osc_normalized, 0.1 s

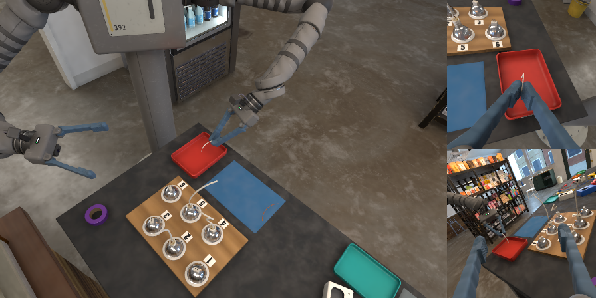R 497 -132 179, 24 97 -7, 94 -25 -25, 124. L 430 199 68, 20 -72 -66, -97 -25 -2, 0. Camera 1002 81 756, -61 16 -78, 21 98 4

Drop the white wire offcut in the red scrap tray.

[0.000, 0.000, 0.000, 0.000, 0.000, 0.000, -1.00, -0.004, -0.015, -0.029, 0.007, 0.013, -0.004, 0.61]
